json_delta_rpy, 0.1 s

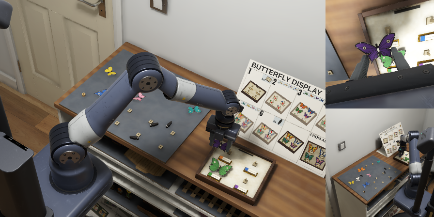R 455 -363 87, 1 1 -100, 13 -99 -1, 53. Base. Camera -619 -777 1443, 59 37 -72, 55 -83 3

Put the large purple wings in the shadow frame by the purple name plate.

{"arm": {"position": {"x": -8.2, "y": -21.7, "z": -0.4}, "rotation": {"roll": -0.2, "pitch": 0.2, "yaw": -0.7}, "grip": 0.46}}
